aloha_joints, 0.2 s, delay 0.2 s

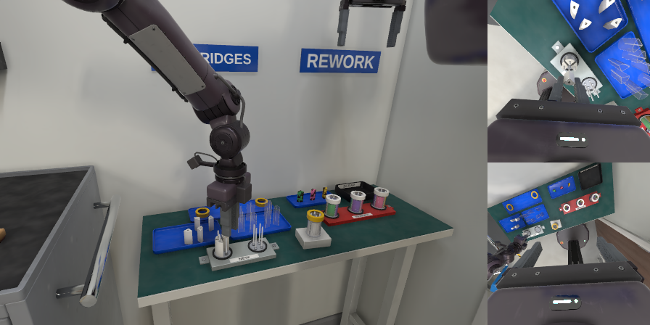R joints 153 -5 -137 100 -25 54 -160, 443 30 496, 0 0 -100, 0 -100 0, 110. L joints 43 75 -89 107 -49 -23 -9, 305 352 92, 0 0 -100, 84 -54 0, 20. Torso joints 924. Base. Camera -216 367 439, 94 -8 -34, -8 -100 2
[0.748, 1.305, -1.547, 1.859, -0.856, -0.394, -0.161, 0.19, 2.676, -0.088, -2.388, 1.741, -0.445, 0.948, -2.788, 1.00, 0.924, 0.000, 0.000, 0.000]

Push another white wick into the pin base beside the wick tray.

[0.734, 1.285, -1.554, 1.828, -0.831, -0.394, -0.177, 0.17, 2.676, -0.089, -2.388, 1.739, -0.445, 0.948, -2.788, 1.00, 0.924, 0.000, 0.000, 0.000]
